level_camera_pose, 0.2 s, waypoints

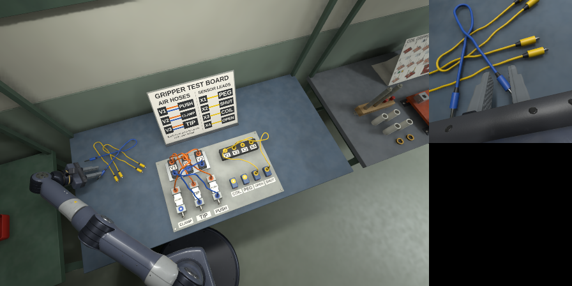R -537 1028 275, 57 71 41, 59 -1 -80, 25. Base. Camera 1086, 3 92 39, 100 -3 0
R366757319557571541559499420025 B500500500

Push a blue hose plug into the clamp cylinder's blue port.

R368749314557571541559499420025
